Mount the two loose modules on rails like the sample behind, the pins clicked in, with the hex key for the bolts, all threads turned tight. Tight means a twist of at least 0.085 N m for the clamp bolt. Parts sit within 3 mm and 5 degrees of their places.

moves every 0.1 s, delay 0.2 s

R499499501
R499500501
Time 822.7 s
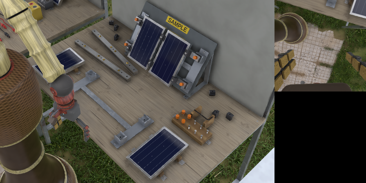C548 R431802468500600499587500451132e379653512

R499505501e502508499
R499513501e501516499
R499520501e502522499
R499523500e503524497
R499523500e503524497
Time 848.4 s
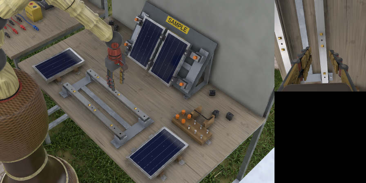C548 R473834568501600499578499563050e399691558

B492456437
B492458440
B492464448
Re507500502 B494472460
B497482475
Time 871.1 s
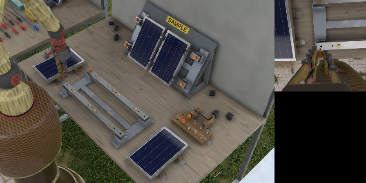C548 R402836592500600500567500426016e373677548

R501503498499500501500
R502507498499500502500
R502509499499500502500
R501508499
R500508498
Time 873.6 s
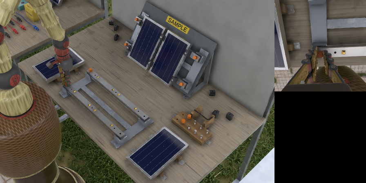C548 R403852592497600499567501426016e383686562

hold
R500512498
R500513498
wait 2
R500514499
R500515499
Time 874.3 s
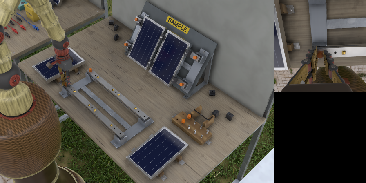C548 R403853592498600499567501426016e383687562

hold
hold
R500511499
R500507499
R500502499
R500499499
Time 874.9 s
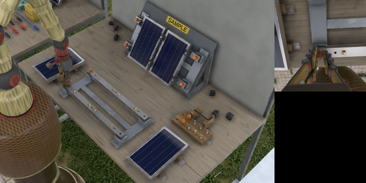C548 R403853592498600499567501426016e383687562

R500498499
hold
hold
R500498499500500500513
hold
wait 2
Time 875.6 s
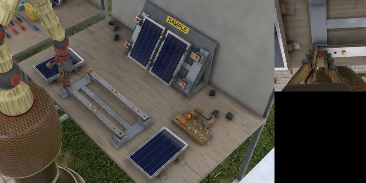C548 R403853592498600499567501426016e383686562

hold
R500499498
hold
hold
R500492498
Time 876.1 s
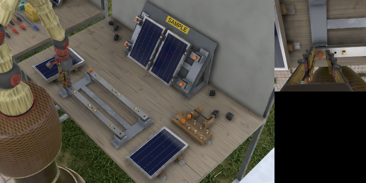C548 R403852592498600499567501426029e383686562

R501479498
R512472494
R530475486
R547483480
R557493477
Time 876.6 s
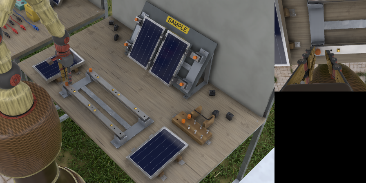C548 R405845591498600499567501426029e380682556

R559499476
R559500475500500499500
R558499474
R558499474
R559500474
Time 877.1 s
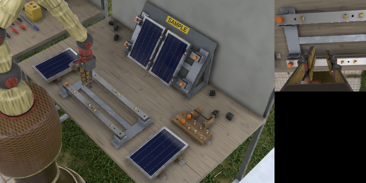C548 R437841578497600500567502426029e393682549

R560501475499500498500
R559501475
R559500475
R559499475
R558500475500500498500
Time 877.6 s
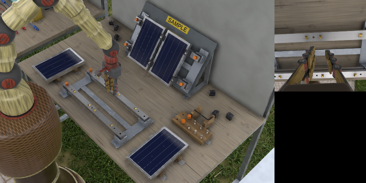C548 R466841567497600500567502426029e410688544

R558500475
R558500476
R559500476
R558500476
R558500476
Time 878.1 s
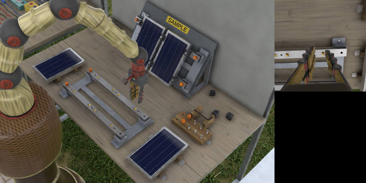C548 R501842552498600500567501426029e427698538

R558499476500500498500
R557499476
R557499477
R557501477
R555502477500500498500
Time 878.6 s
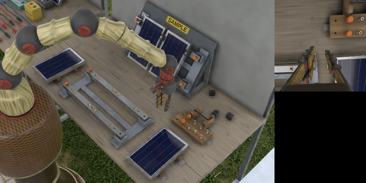C548 R533842539498600500567501426029e445713532

R543507482
R524515490
R508516497
R500507500
hold
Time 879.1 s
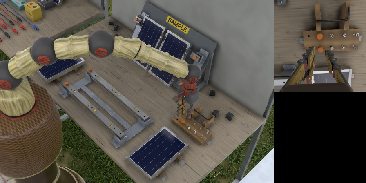C548 R556847530499600500567501426029e459734527

hold
hold
hold
hold
R498498501
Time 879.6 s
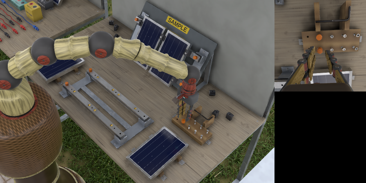C548 R556848530500600500567500426029e459735527

hold
hold
hold
R497508500
R497517499
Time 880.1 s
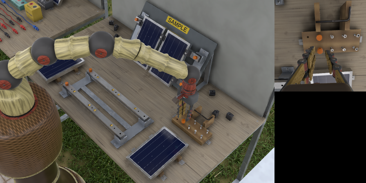C548 R556848530500600500567500426029e459735527

R497517499
R499510500
hold
R498499500
R498497500
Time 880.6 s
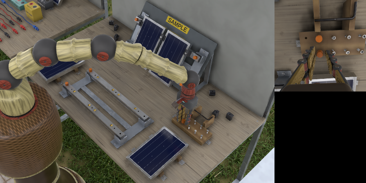C548 R556856530500600500567500426029e461739527

R498498500500500500472
hold
hold
hold
hold
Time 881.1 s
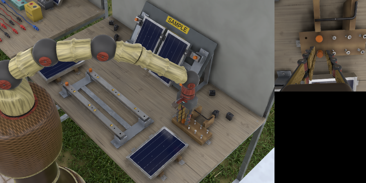C548 R555856530500600500567500426028e461739527

hold
hold
hold
hold
hold
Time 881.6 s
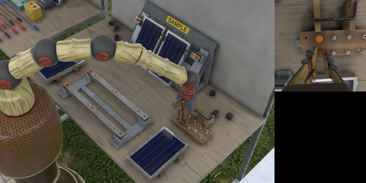C548 R555856530500600500567500426016e461739527

hold
hold
R498497500
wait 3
R498484500
R496468500
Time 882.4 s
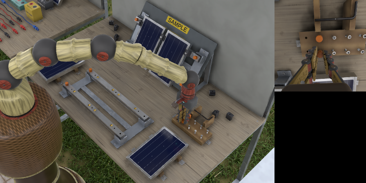C548 R555855530500600500567500426015e461739527

R489452501
R478448503
R462459505
R446477507
R437490508
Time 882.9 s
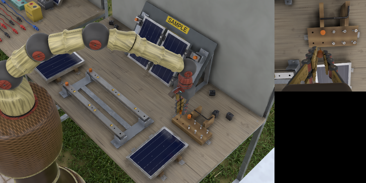C548 R549836531501600500567499426015e454724527

R436493509
R435495508
R439496508
R455504506
R473513503
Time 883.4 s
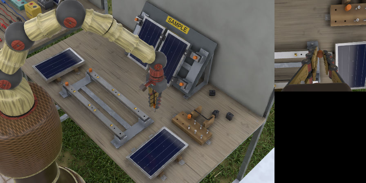C548 R516832535501600500567499426015e434701529

R489512501
hold
hold
hold
R497497500
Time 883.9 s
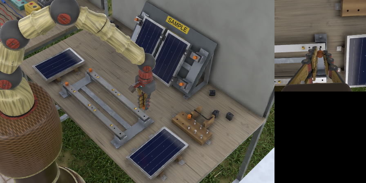C548 R507836536500600500567500426015e429697530

hold
R499500500
R500504499
R499507498501500501500
R499508499
